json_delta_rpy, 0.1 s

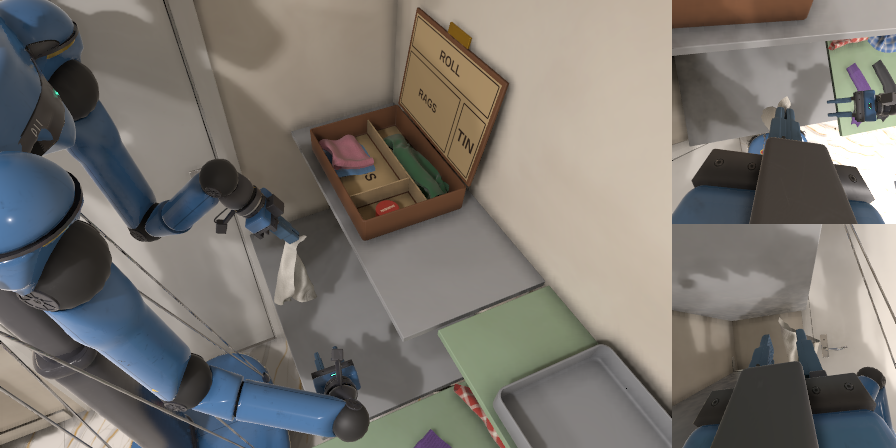R 404 -195 163, 7 85 -51, -100 6 -4, 35. L 407 2 394, 50 -18 -85, -31 -95 2, 2. Base. Camera 303 -669 1196, 20 63 -75, 93 -36 -5

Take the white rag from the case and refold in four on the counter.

{"right": {"position": {"x": 1.3, "y": 9.5, "z": 3.0}, "rotation": {"roll": 2.7, "pitch": 0.6, "yaw": 0.4}}, "left": {"position": {"x": 1.5, "y": 10.9, "z": -8.4}, "rotation": {"roll": 0.6, "pitch": 2.0, "yaw": 2.2}, "grip": 0.01}}
